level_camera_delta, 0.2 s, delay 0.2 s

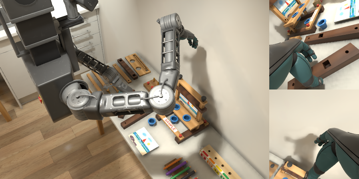R 214 829 1038, 0 100 0, 85 0 53, 96, tips 15 -12 123, 21 106 124, 4 106 125, -13 107 122. L -98 1317 1120, 0 100 0, -95 0 32, 54, tips 15 -12 124, 24 -81 125, 6 -81 125, -10 -40 66. Base. Camera 1366, -2 73 68, 100 3 0

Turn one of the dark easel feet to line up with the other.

R500500500 L500504500500500500501t500500500i500500500m500500500r500500500 B500500500
